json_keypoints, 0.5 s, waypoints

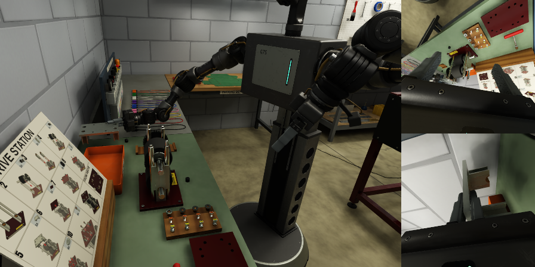R 667 -547 869, 100 -2 -1, -1 0 -100, 10. L 454 330 1123, 19 -43 -88, 92 40 0, 100. Camera 951 666 1394, -52 -74 -43, -83 56 4
{"right": {"points": [546.8, -544.8, 869.8, 666.9, -546.8, 883.9, 666.7, -546.9, 854.0]}, "left": {"points": [431.1, 381.6, 1229.4, 508.8, 354.1, 1123.6, 398.8, 306.5, 1123.1]}}

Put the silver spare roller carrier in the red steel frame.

{"right": {"points": [565.8, -449.3, 968.4, 667.9, -386.6, 980.7, 668.1, -386.2, 960.7]}, "left": {"points": [429.4, 383.4, 1229.1, 507.2, 355.8, 1123.5, 397.3, 308.1, 1122.9]}}
